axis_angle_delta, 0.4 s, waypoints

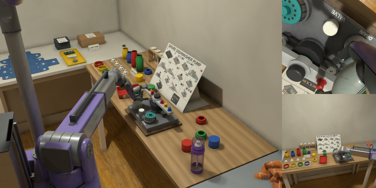R 516 587 967, 98 3 -17, -17 0 -98, 27, tips 15 16 122, 15 80 123, 6 36 86, -8 31 78, -18 32 70. Base. Camera 105 -895 1856, 21 84 -50, 96 -27 -5

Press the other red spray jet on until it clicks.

position: -0.5 -8.2 0.4; rotation: -0.68 0.18 -0.72 0.1; gripper: 2.7; thumb: 0.0 0.0 0.0; index: 0.0 0.0 0.0; middle: 0.0 0.0 0.0; ring: 0.0 0.0 -0.1; little: 0.0 0.0 0.1
